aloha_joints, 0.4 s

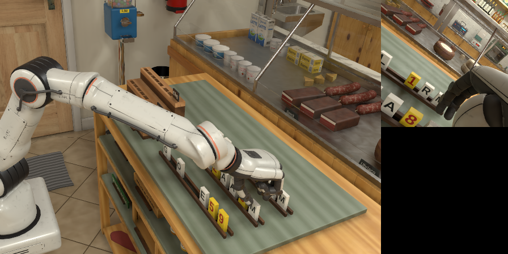R joints 46 23 81 34 55 -87, 656 -396 99, 23 -1 -97, 97 1 23, 24, tips 21 44 177, 33 89 178, 9 89 178, -14 57 94, -30 55 85. Torso joints 345. Base. Camera 86 -1033 784, 42 75 -51, 89 -45 6
[0.798, 0.401, 1.418, 0.597, 0.966, -1.512, 0.18, 0.021, 0.044, 0.177, 0.033, 0.089, 0.178, 0.009, 0.089, 0.178, -0.014, 0.057, 0.094, -0.030, 0.055, 0.085, 0.345, 0.000, 0.000, 0.000]

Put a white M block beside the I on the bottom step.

[0.801, 0.416, 1.460, 0.663, 0.924, -1.568, 0.12, 0.021, 0.049, 0.177, 0.033, 0.085, 0.178, 0.009, 0.084, 0.178, -0.014, 0.057, 0.094, -0.030, 0.055, 0.085, 0.345, 0.000, 0.000, 0.000]
